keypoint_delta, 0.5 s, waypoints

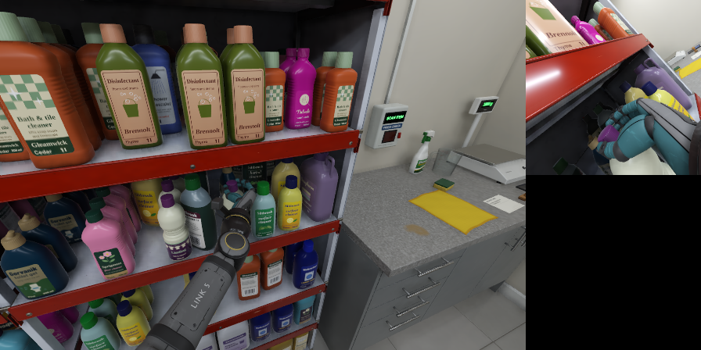R -83 327 523, -57 -3 82, 82 -3 57, 24, tips 13 20 105, 20 57 105, 5 57 106. Base. Head -31 29. Camera 1585, 0 49 87, 100 0 0

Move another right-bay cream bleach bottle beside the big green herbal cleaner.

R524499530463500448425501445t503518495i499492498m500490497 B500500500 E501500
